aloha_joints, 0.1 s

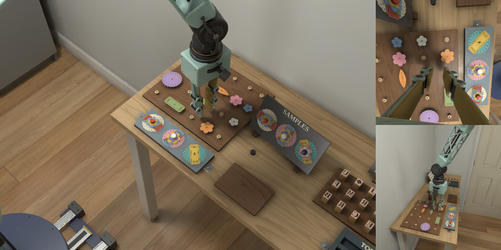R joints 26 52 100 -1 29 77, 750 -348 67, -1 0 -100, -98 20 1, 29. Torso joints 207. Base. Camera 75 -902 1185, 43 40 -81, 67 -74 -1
[0.447, 0.911, 1.739, -0.017, 0.500, 1.342, 0.16, 0.207, 0.000, 0.000, 0.000]

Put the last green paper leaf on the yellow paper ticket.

[0.415, 0.928, 1.686, -0.002, 0.531, 1.221, 0.16, 0.207, 0.000, 0.000, 0.000]
